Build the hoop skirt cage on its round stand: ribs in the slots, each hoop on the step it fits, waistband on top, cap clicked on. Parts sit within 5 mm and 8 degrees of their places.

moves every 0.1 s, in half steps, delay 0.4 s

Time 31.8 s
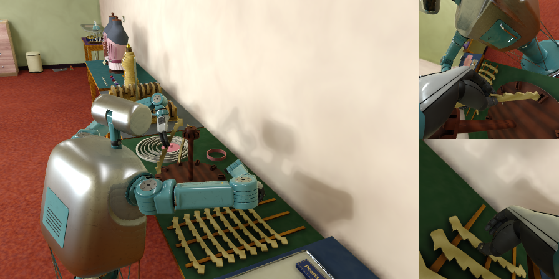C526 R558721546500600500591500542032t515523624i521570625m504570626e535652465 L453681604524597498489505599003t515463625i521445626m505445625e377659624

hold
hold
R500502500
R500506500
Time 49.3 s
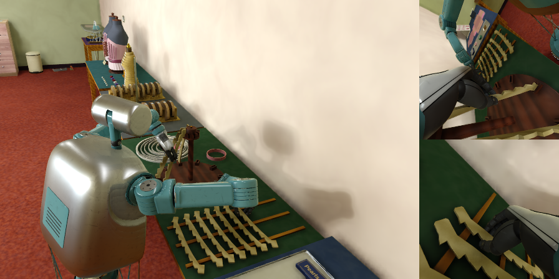C526 R547732541500600500591500542020t515529624i521564625m504564625e535651465 L461690587527593524439497579002t515462625i521444626m504445626e376671623

R500474500 L498498499t500501500i500498500
R500460500 L498496499t500502500i500498500m500498500
R498454501 L498492499t500502500i500497500m500497500
R497454503498502501500 L497486497t500506500i500495500m500495500
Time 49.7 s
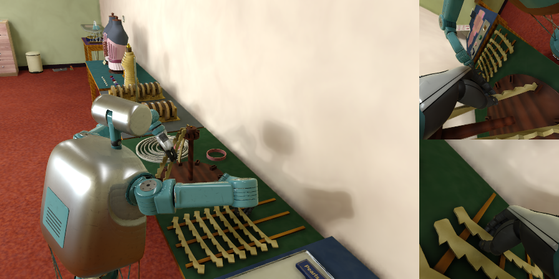C526 R547732541500600500591500542020t515529624i521563625m505564626e534650465 L461690587527593524439497579004t515463626i521443626m504445626e376671623

R493464506497506503500 L493472492t500506499i500495500m500494499
R488474510497508503500 L489458484t500504499i500497500
R485484513497512503500 L488450481502502501500
R482490516495514506500 L494454479506506500500
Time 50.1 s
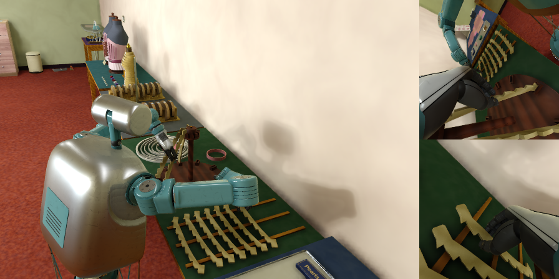C526 R546723541500600500591500541020t515529624i521563625m505564626e534646463 L461688587527593524439497579010t515466626i521440626m504441626e376671623

R482492516493514506500 L505474474513514500500
R482492516493512506500 L516496468520522503500
R482492516495512506500 L524508468524526503500
R482492516495514504500 L526514467523526501500
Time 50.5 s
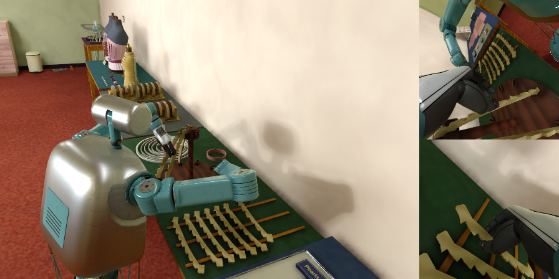C526 R543718543496600497594504534020t515529624i521563625m505564626e533644468 L459679583527593526441495580017t515470625i521437626m504437625e379665623

R481492514495514504500 L525516465523526501500
R481492514495514506500 L526516467526528503500
R482492516495514506500 L527516465526528503500
R482492516495514506500 L525518465525528501500
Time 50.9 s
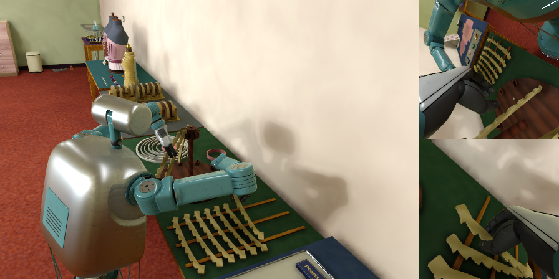C526 R539717546492600494597509524020t515529624i521563625m505564626e532642475 L463679577531588535456481588017t515470625i521437626m504437625e391663622

R482492516495514506500 L526516467525528501500
R482492516495512506500 L526516467526528503500
R481492514495512506500 L525516465526528503500
R481492514495514504500m500493497 L526516467525528501500e546478472
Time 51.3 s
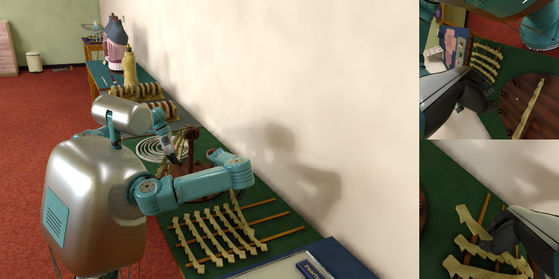C526 R535715549487599491598514513020t515529624i521563625m505564626e531641482 L469683570538581544475463590017t515470625i521437626m504437625e403660618

R482492516493514504500 L526516467525528501500e542478473
R482492516493514506500 L524516468525528501500e545486468
R481494514495514506500 L524518468526528503500
R481492514495514506500 L526518467526528503500
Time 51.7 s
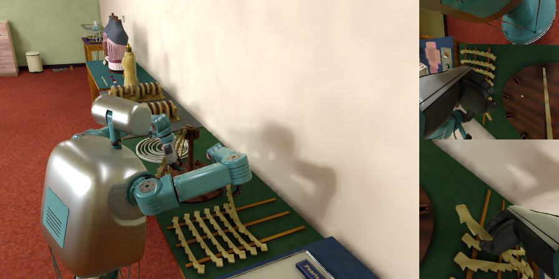C526 R531713553483598489598518503020t515529624i521563625m505564626e529641488 L475686563546573550494446584017t515470625i521437626m504437625e414657612

R482492516495512506500 L526516467525528501500
R482492516495512506500 L524516468525528501500
R481492514495514506500 L524516470526528503500
R481492514495514506500 L526516469524528503500
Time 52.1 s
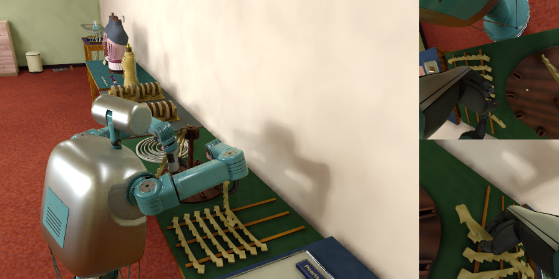C526 R526712556477597488597522492020t515529624i521563625m504564625e526641494 L481689556556564553511431571017t515470625i521437626m504437625e423654605

R483492513495514504500 L526516469523528501500e530480460
R482492516495514504500 L524518468525528501500e529474458
R481492514495514506500 L524516468525528501500
R483494513495512506500 L524516470526526503500
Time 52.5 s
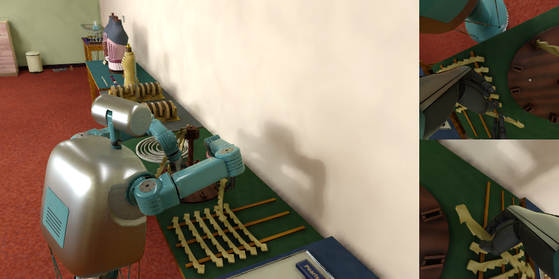C526 R522710559472595487595525482020t515529624i521563625m504564625e524641499 L487692550566555551526419553017t515470625i521437626m504437625e431652597

R483492513495512506500 L523514472524526503500
R483492513495510506500 L520512475520524503500
R490496509497508503500 L514508483513516500500
R495498504 L508506491508508500500
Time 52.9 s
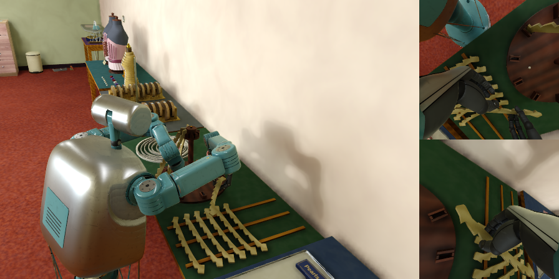C526 R518708562468594486592528471020t515529624i521563625m504564625e521641505 L493696543575547547536412531017t515470625i521437626m504437625e438648588

hold
R500500500
hold
hold
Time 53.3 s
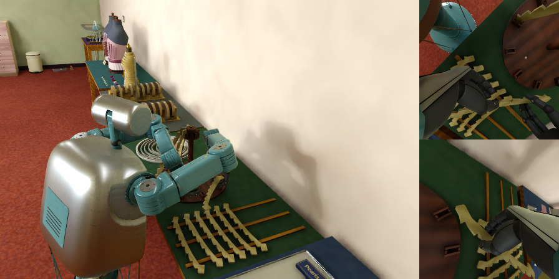C526 R516707564464592486589529465020t515529624i521563625m504564625e519642508 L496698539580543542540410516017t515470625i521437626m504437625e440647583

L504502499502500499500
L507508502504502499500
L514518506510502497500e507518490
L524528510516502497500e511536486
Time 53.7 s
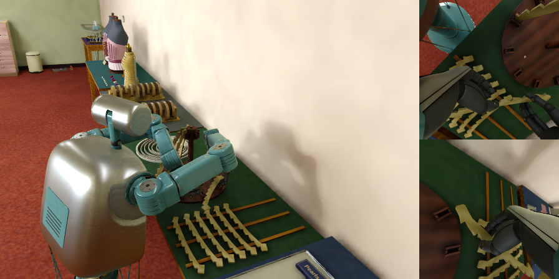C526 R516707564464592486589529465020t515529624i521563625m504564625e519642508 L496698539580542542540409516017t515470625i521437626m504437625e441647583

L531528514514502498500e509542489
L532524518510500497500e505542494
L530518518e501542498
L529512514502500499500t500496500i500504500m500503500e500538500
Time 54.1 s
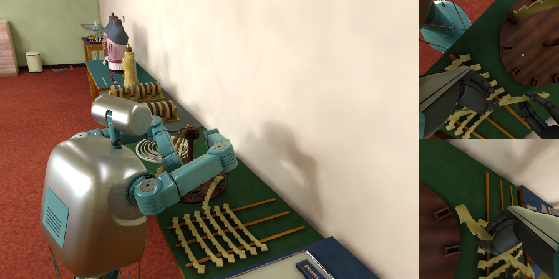C526 R516707564465592486589529466020t515529624i521563625m504564625e519642508 L499701540581538544538408509017t515470625i521437626m504437625e442651580

R500500500 L520508511t500494500i500506500m500505500e500522500
L510504507i500507500m500505500e500508500
Lt500495500i500507500m500505500
Lt500495500i500507500m500505500
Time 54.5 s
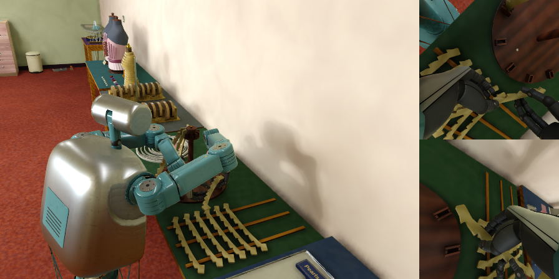C526 R516707564465592486589529466020t515529624i521563625m504564625e519642508 L506705543582535545538407505016t515469625i521438626m504437625e443659580

Lt500495500i500506499m500505500
Lt500500499i500502499m500506500
Lt500495498i500506498m500501499
Rt500515496i500492498m500493497
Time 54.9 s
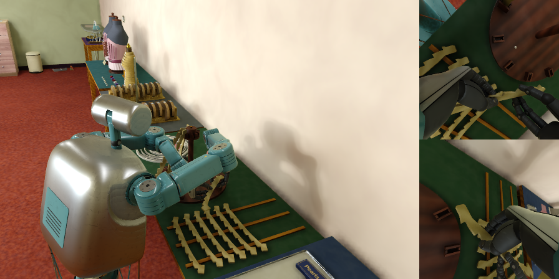C526 R516707564465592486589529466020t515529624i521563625m504564625e519642508 L507706544582535545538407504004t515463625i521445627m504444626e443660580

Rt500512497i500494498m500494497 Lm500499499
Rt500504499i500498499m500498499 Li500504499
R500498500t500499500i500501500m500501500
R500496500t500499500i500501500m500501500
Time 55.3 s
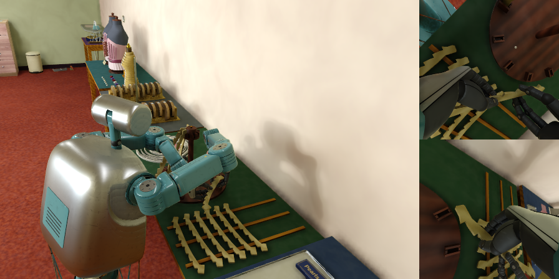C526 R516707564465592486589529466020t515529624i521563625m504564625e519642508 L507706544582535545538407504003t515464625i521447626m504446625e443660580

Rt500498500i500502500m500502500
Rt500498500i500502500m500502500
Rt500494500i500506500m500507500
Rt500492500i500509500m500509500
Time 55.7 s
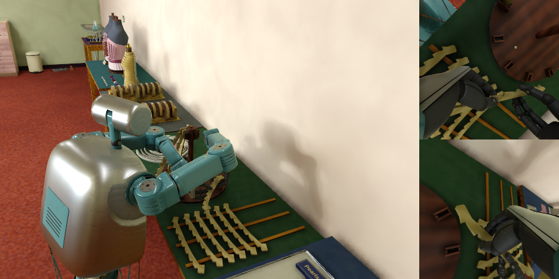C526 R516707564464592486589529465023t515527624i521565625m504565626e519642508 L507706544582535545538407504003t515464625i522447627m504445625e443660580

hold
hold
R502496501
R505488503
